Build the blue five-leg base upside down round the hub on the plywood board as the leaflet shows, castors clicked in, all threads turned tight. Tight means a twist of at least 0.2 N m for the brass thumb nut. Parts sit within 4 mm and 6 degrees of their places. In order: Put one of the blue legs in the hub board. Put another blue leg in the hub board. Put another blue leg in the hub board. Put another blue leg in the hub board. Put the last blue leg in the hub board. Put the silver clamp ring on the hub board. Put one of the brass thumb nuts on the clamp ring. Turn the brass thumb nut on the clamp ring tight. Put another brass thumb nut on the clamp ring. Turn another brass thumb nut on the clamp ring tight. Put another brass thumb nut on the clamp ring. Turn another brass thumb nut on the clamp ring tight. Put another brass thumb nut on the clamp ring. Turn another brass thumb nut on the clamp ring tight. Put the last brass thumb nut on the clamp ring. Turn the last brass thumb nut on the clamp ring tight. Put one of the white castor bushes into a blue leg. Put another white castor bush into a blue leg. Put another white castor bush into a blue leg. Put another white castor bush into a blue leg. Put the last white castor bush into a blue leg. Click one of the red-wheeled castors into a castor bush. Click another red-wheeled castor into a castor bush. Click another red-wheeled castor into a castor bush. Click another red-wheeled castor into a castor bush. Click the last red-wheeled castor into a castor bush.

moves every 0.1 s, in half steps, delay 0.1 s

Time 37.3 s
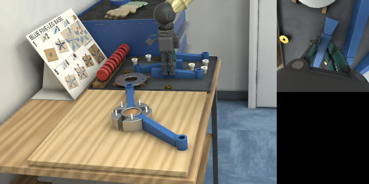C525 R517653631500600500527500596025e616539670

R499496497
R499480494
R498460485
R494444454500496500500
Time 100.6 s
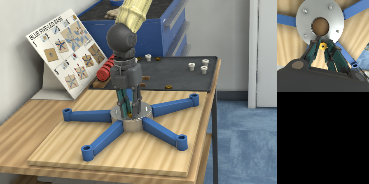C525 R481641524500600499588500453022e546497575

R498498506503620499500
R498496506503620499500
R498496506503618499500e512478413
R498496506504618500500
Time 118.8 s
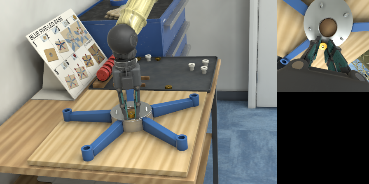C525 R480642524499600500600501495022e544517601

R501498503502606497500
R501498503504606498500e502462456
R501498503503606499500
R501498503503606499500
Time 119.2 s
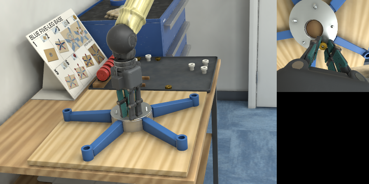C525 R480642524500600500567500426022e544509593

R501498503503606499500e505460444
R501498503503606499500
R500498504503604499500
R500498504503604499500e506462430
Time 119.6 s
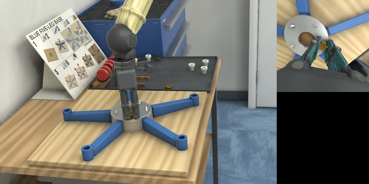C525 R481642524500600499494499400022e545501581

R500498504503606499500
R500496504503606499500e509466425
R498496503503606499500
R498496503503604499500e510474421
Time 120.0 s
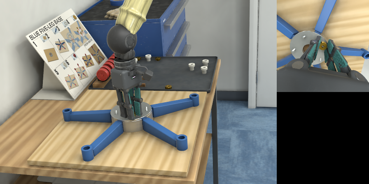C525 R481642524500600498426499433022e546494567

R498496503504604500500
R498496503504598500500e510480424
R497496505503586499500
R497496505503570499500
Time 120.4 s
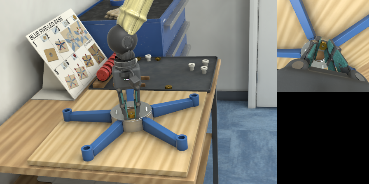C525 R481642524500600499400500503022e548490552

R497496505503558499500
R497496505502548501500
R497496505502542501500
R497494505502534501500
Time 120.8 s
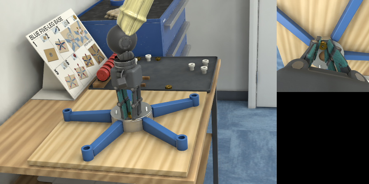C525 R481642524500600499411501546022e549488543

R497496505502522501500
R497496505502516501500
R497496505502514501500
R500500500500496500500
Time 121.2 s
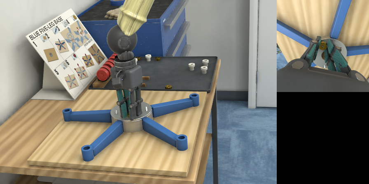C525 R481642524500600499420501561022e550488539

hold
hold
hold
hold
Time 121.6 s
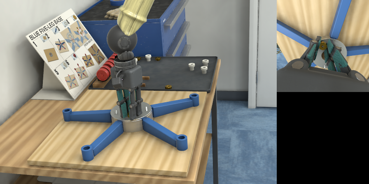C525 R481642524500600499420501560022e550488539

R501500503500498500516
hold
R500500500500500500500
hold
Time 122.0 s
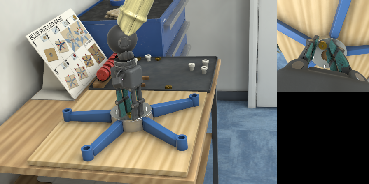C525 R481642524500600499420501559039e550488539

R501492498
R500474500
R499458513
R499454539500498500500
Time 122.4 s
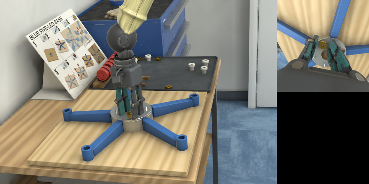C525 R481640524500600499420501560038e551486539

R495456568500490500500e518474561
R491462596500476500500e515482592
R490468614500462500500e515488611
R493472621501448498500
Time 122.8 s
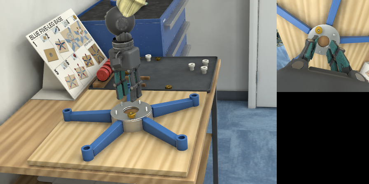C525 R480631537500600499415501552038e555481551

R493476621501440498500
R491482620500436500500e520512626
R490486621500436500500e523518625
R490488624502438501500e526524620
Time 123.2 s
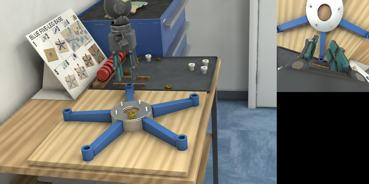C525 R478625564501600499401501512038e560481578

R491488622502438501500e529528615
R491492620502438501500e529534611
R491496620500438500500e529540604
R490502621500438500500e530548599
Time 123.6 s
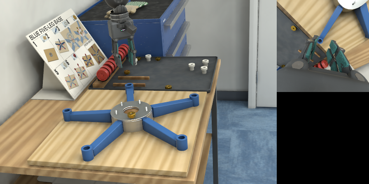C525 R476623591500600499406500465038e566487604

R490506621502438501500e530552595
R491510620502438501500e527556588
R492516618502436501500e524560582
R490526617502438501500e520566574
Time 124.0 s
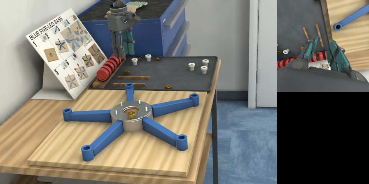C525 R474624617500600499432500426038e573499625

R491538615500444500500
R492552606500456500500
R493562590502470501500
R496568563502486501500
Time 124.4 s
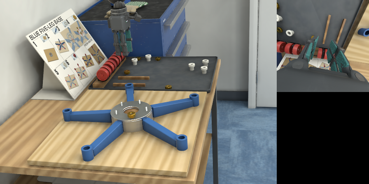C525 R473632643501600499467499405038e576514639

R496564536e489548514
R499550513
R499530502
R499512497
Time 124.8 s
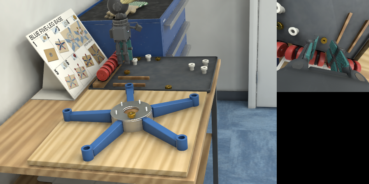C525 R472645653501600499474500404038e574525643

hold
hold
hold
hold
hold
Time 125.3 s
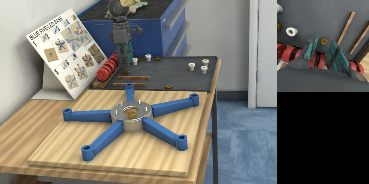C525 R472647653500600500473500404038e573526643

hold
hold
R501498498
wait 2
R500506493
R502518489
R503530492
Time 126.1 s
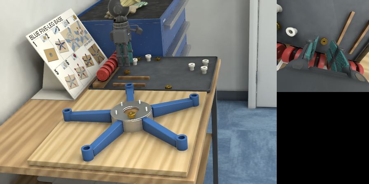C525 R472648652500600500473500404038e573526643

R502536497
R501532498
R498522499
R498510499
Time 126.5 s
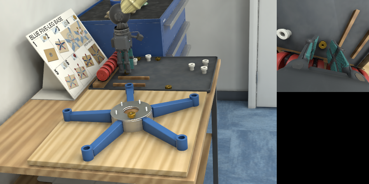C525 R472655651500600500473500404038e571529642

R501502498
hold
hold
hold
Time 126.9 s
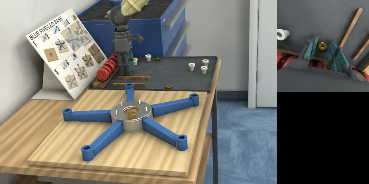C525 R472656651500600500473500404038e570530642

hold
R500498500502498501462
hold
R499498497500500500500
hold
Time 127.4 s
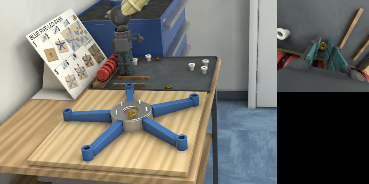C525 R472656651500600500474500403023e570529642

R501486498
R501464498e516484505
R500434493e521468504
R499408483e525450497
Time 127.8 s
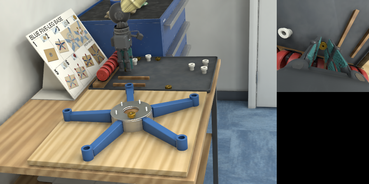C525 R472651651500600500474500403022e571528642

R498396458500490500500e523440491
R498404425500468500500e519442486
R497424404499440497500e511458486
R497448399499412497500e505480492
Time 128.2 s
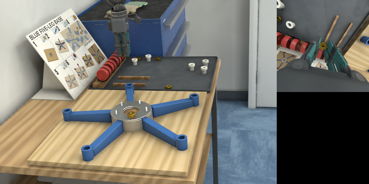C525 R472631640499600500490500401022e577516641

R495466402498394499500e501496498
R497476404498388499500e497504501
R498482402498388499500e491510499
R498488402498388499500e488512497
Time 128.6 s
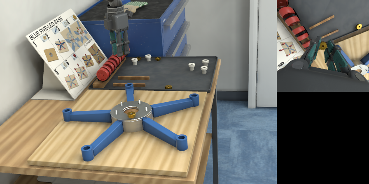C525 R471624619500600500563500423022e577513640

R497492404497388501500e483514494
R497496404497388501500e480514490
R498498402497388501500e475518487
R498500402498388499500e472520485
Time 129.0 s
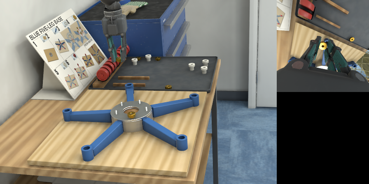C525 R470622598500600500600500496022e573516638

R498502402500388500500e468520482
R498506402499388502500e465522480
R497508404497386501500e464524478
R497510404498386499500e462526474
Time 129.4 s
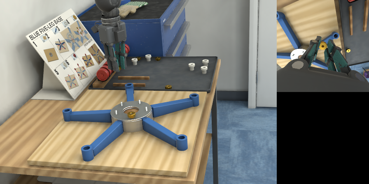C525 R469623577500600500569500572022e566520634

R500514403498388499500e460528470
R498514402497388501500e459528467
R498516402497390501500e458526462
R498522397497392501500e453528454
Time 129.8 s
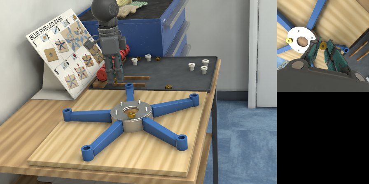C525 R469626556501600500491500600022e557526627

R497528399500410500500e453530451
R498534409500444500500e455530451
R499536433499472502500
R500534462
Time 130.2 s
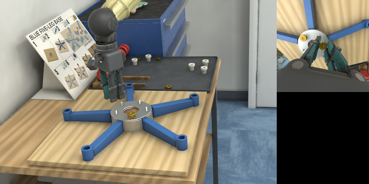C525 R468633536501600501440500580022e547532616

R501522484
hold
hold
hold
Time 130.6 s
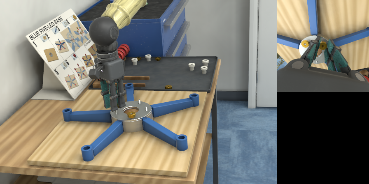C525 R468637532500600500438500579022e544534613

R500500500
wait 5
R502500501
hold
hold
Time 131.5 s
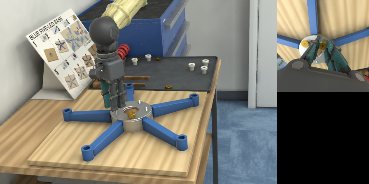C525 R468637533500600500438500579022e544534613

hold
R500500500
R500502500
R502504501
R500508500
R500510500
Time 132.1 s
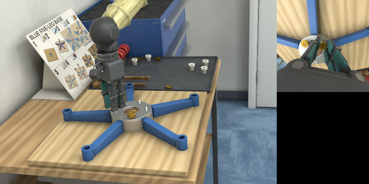C525 R468637533500600500438500579022e544534613

R500510500
R502514501
R502514501
R502512501
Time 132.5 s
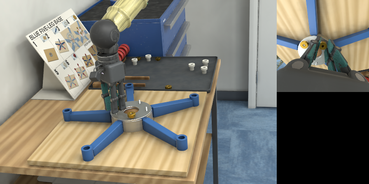C525 R468639532500600500438500579022e544535613

R502510501
R500498500
R502498501
hold
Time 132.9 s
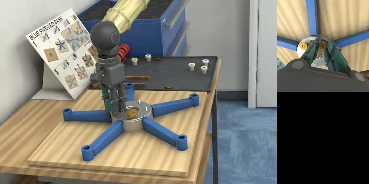C525 R468640532500600500438500579022e543535613

hold
hold
hold
R501498503501542498500
R501498503501586498500e499484490
